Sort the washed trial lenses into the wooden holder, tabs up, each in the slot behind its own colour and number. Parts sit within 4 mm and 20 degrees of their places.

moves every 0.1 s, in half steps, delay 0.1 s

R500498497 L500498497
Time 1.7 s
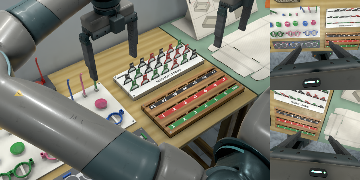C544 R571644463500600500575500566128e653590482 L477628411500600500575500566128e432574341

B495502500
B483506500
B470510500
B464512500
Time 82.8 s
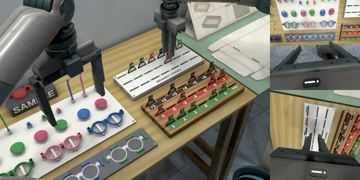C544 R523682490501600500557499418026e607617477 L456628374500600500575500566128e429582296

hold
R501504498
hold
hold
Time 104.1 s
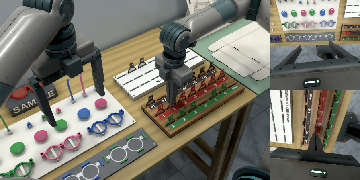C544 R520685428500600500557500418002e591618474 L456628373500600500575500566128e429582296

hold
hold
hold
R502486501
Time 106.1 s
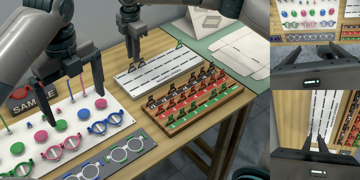C544 R486675476501600499557499418026e571612466 L456628373500600500575500566128e429582296

R493566515
R499546504
hold
R503510500
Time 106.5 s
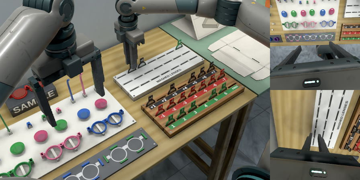C544 R485684478500600500557500418026e570617466 L456628373500600500575500566128e429582296

hold
hold
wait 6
R503496500500500500474
hold
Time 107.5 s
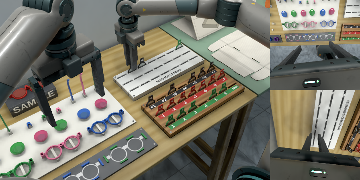C544 R485685478500600500557500418022e570618466 L456628373500600500575500566128e429582296

hold
R504498498
R504488498
R504468498
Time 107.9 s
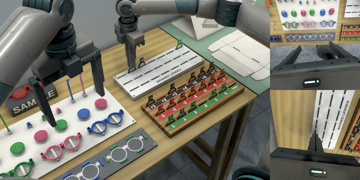C544 R485684478500600500557500418002e570617466 L456628374500600500575500566128e429582296

R507438495
R514410493
R537406481
R566422467
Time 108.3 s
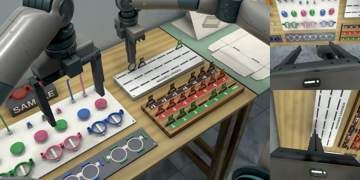C544 R487673477500600500557500418002e572611467 L456628373500600500575500566128e429582296

R595454454
R613482445
R619504440e609504538
R621514439
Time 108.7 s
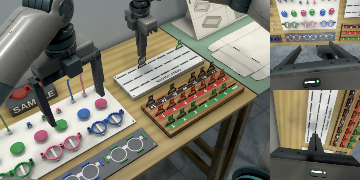C544 R500667470499600501557501418002e588609473 L456628373500600500575500566128e429582296

R619520438
R619522438
R615528439
R606532445
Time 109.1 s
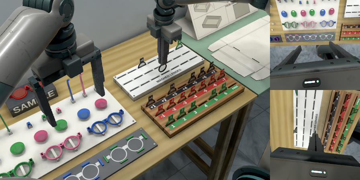C544 R519670460499600501557501418002e605611477 L456628373500600500575500566128e429582296

R584540458
R554544472
R528546485
R512542492
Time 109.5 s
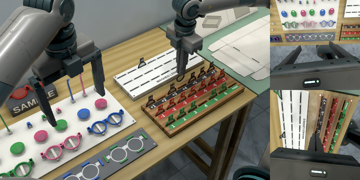C544 R532677454500600500557500418002e614615478 L456628374500600500575500566128e429582296

R505538497
R504536498
R503526500
R501516498
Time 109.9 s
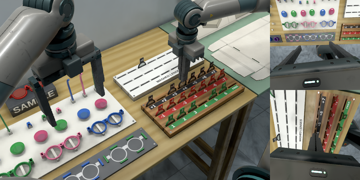C544 R533684453500600500557500418002e614618478 L456628374500600500575500566128e429582296

R501506498
hold
hold
R503500500500500500524
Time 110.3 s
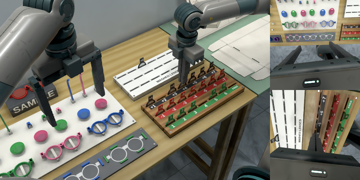C544 R533685453500600500557500418002e614619478 L456628373500600500575500566128e429582296

hold
hold
R501498498
R501486498
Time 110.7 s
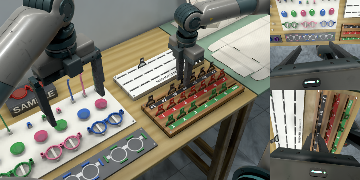C544 R533685453500600500557500418026e614619478 L456628374500600500575500566128e429582296

R501466498e496478502
R492442506
R476422519
R453422539
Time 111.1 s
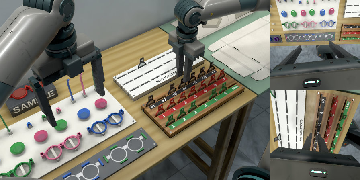C544 R532678455500600500557500418026e613614478 L456628374500600500575500566128e429582296

R430440556
R413464571
R405482580
R402492585
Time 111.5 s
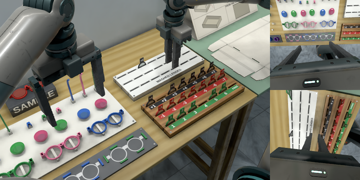C544 R519670465501600499557499418026e603611477 L456628374500600500575500566128e429582297

R402496585
R403506583
R405522580
R421544567
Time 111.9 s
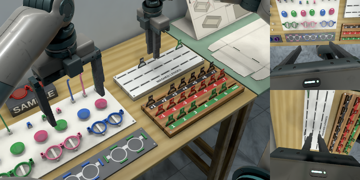C544 R503671479501600499557498418026e587611473 L456628374500600500575500566128e429582296

R447564545
R474572525
R491566511
R499546504
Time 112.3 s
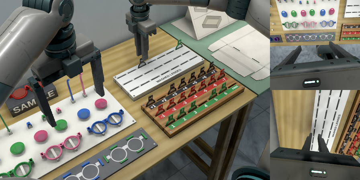C544 R496682485501600499557499418026e580616470 L456628374500600500575500566128e429582296

hold
hold
R501502498
hold
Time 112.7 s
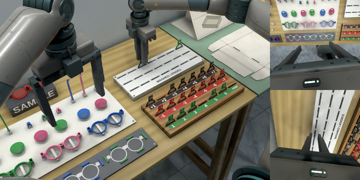C544 R496684485500600500557500418026e580618470 L456628373500600500575500566128e429582296

hold
R501498498500500500474
hold
hold
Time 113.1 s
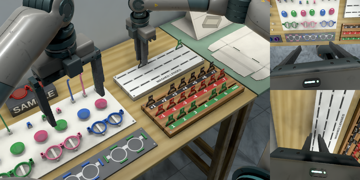C544 R495685485500600500557500418002e580618470 L456628373500600500575500566128e429582296

hold
R504494498
R504474498
R504450495
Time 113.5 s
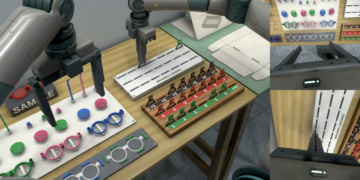C544 R496684485500600500557500418002e580618470 L456628374500600500575500566128e429582296

R508418484
R515402463
R528416432e528454507
R539444403
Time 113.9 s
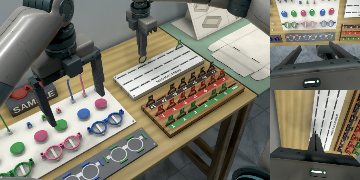C544 R497670480500600500557500418002e582610471 L456628373500600500575500566128e429582296

R548480382
R550504370
R553518367
R551524366
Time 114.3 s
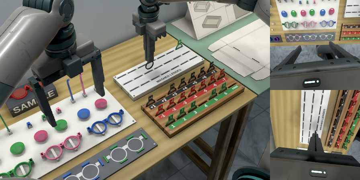C544 R505669461500600501557501418002e589609473 L456628373500600500575500566128e429582296

R549530375
R543536388
R532544420
R521550450
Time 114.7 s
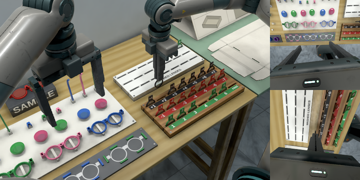C544 R511674442500600501557501418002e590612474 L456628373500600500575500566128e429582296

R510548475
R506542489
R503536497
R501532498
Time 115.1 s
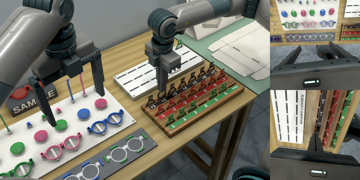C544 R513683439501600500557500418002e590617474 L456628374500600500575500566128e429582297

R501520498
hold
hold
hold
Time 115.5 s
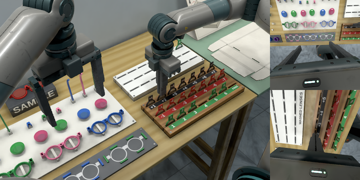C544 R512685439500600500557500418002e590619474 L456628373500600500575500566128e429582296

hold
R503500500502500501524
hold
hold
hold
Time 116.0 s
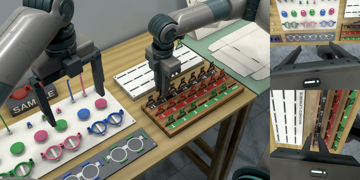C544 R512685439500600500557500418026e590619474 L456628373500600500575500566128e429582296

R503484500
R503462503e500474500 Le499504504
R511444527
R523444566
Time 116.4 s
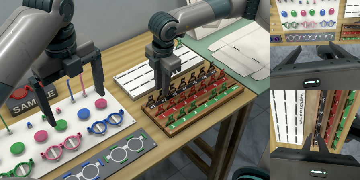C544 R513679441500600501557501418026e591616474 L456628373500600500575500566128e429583297

R535456602
R543472627
R547484638
R549490642
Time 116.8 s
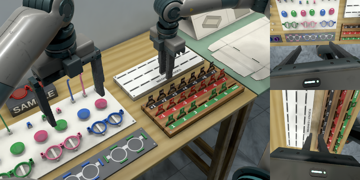C544 R519675459500600500557500418026e602613477 L456628374500600500575500566128e429583297

R548492643500500500500
R549492642
R549494642
R549494642
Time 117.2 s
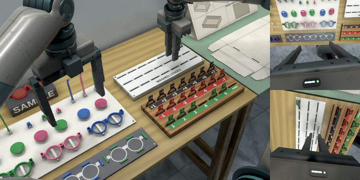C544 R527674485500600499557500418026e612613478 L456628374500600500575500566128e429583297

R549494642
R547494640e510492500
R543510627
R534538600
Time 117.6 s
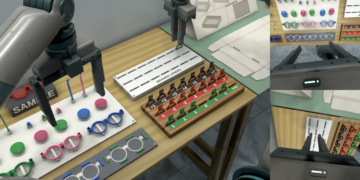C544 R534674505500600499557499418026e615613478 L456628374500600500575500566128e429582297

R523558566
R510564535
R504548514
R502528501
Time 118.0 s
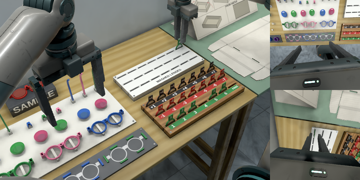C544 R537684514500600500557500418026e615617478 L456628374500600500575500566128e429582297

hold
hold
hold
hold
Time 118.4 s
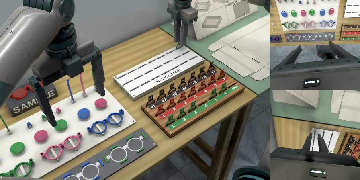C544 R537685514500600500557500418026e615618478 L456628374500600500575500566128e429582296

hold
hold
R500498497
R497498497
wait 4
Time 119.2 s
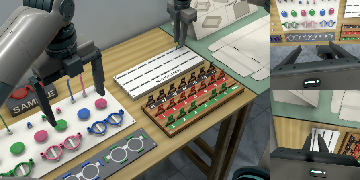C544 R536685514500600500557500418026e615618478 L456628374500600500575500566128e429582297

R503496497500500500474
hold
hold
R501498498
R501486498
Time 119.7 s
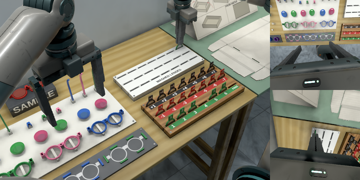C544 R536685514500600500557500418002e615618478 L456628374500600500575500566128e429582297

R501462498
R503432490
R506404474
R510400444
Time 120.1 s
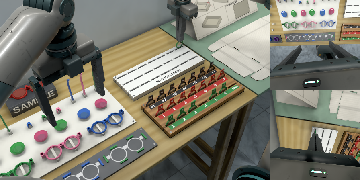C544 R537674512500600500557501418002e615614478 L456628374500600499575500566128e429582297

R515418409
R518450380
R521478364
R522494357e534498500
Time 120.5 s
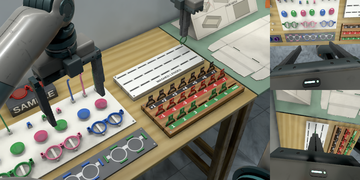C544 R539666493500600501557501418002e622610478 L456628374500600500575500566128e429582296

R523504353e524498499
R523506353
R524508351
R523506353
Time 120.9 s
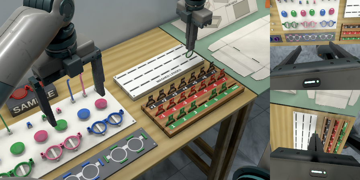C544 R543667470500600501557501418002e627609478 L456628374500600499575500566128e429583297

R523506353
R523508353
R523512353e469496500
R521522362
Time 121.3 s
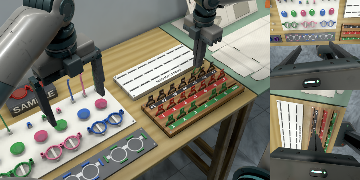C544 R546668446500600501557501418002e625609478 L456628374500600499575500566128e429583297

R518538375
R515552403
R510560438
R506556468
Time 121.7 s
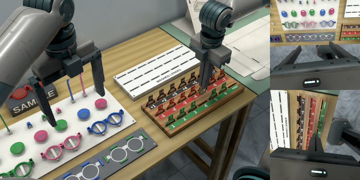C544 R548675432500600501557500418002e619612478 L456628373500600500575500566128e429583297

R503548487
R502540494
R503534497
R501526498
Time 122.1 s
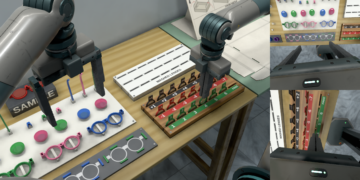C544 R548683431500600500557500418002e619617478 L456628374500600500575500566128e429583297

R501516498
hold
hold
hold
R501500498500500500540
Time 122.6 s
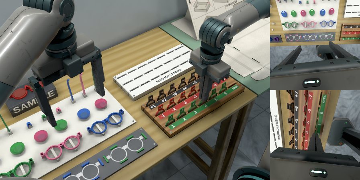C544 R548685431500600500557500418002e619618478 L456628374500600500575500566128e429582297

R501500498500500500540
R501500498500500500540
R501498498500500500530
hold
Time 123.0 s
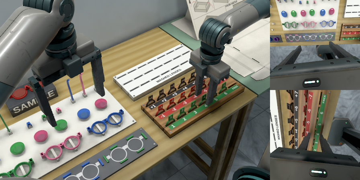C544 R548685431500600500557500418064e618618478 L456628374500600500575500566128e429583297

hold
R501486498
R501466498
R500436503e498458499
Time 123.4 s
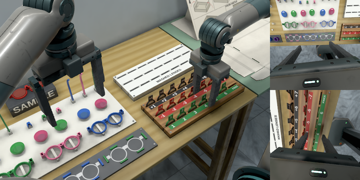C544 R548684431500600500557500418064e618617478 L456628374500600500575500566128e429583297

R499406507e500436497
R492386522
R488380539
R480386562
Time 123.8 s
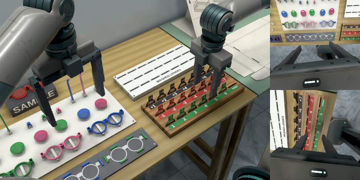C544 R547667434500600500557500418064e619607478 L456628373500600500575500566128e429582297

R475398581
R470414589
R470430589
R473448579
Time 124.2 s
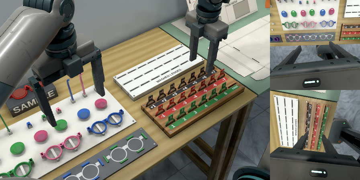C544 R542652448500600499557499418064e621601477 L456628374500600500575500566128e429583297

R479464563
R487478544
hold
hold
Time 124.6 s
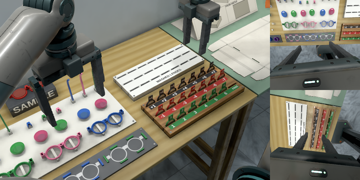C544 R540647456500600499557499418064e620599477 L456628374500600500575500566128e429582297

hold
hold
hold
hold
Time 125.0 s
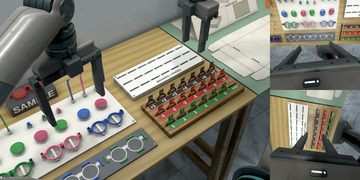C544 R540647457500600500557500418064e620599477 L456628374500600500575500566128e429582297

hold
R501498498
hold
hold
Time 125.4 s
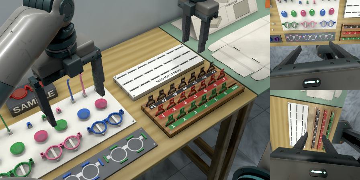C544 R540647457500600500557500418064e620599477 L456628374500600500575500566128e429582297

done
